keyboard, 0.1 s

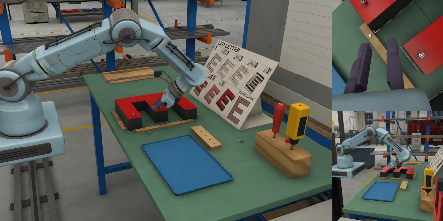R -35 527 1180, -74 67 9, 11 -1 99, 22. Base. Camera 622, 0 42 91, 100 -1 0

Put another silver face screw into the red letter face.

> a3 f1 s8 i1 q9 l5
